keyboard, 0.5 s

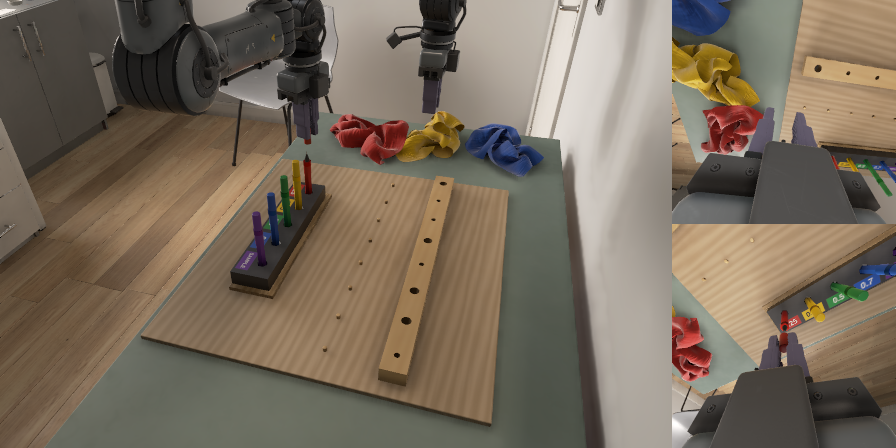R -62 437 914, 1 100 1, -60 2 -80, 13. L 196 442 1040, -1 100 -2, -33 -2 -94, 28. Base. Camera 1426, -1 59 81, 100 1 0

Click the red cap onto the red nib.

R> a2 f3 w4 x13 L> d3 f2 w4 i1 q2
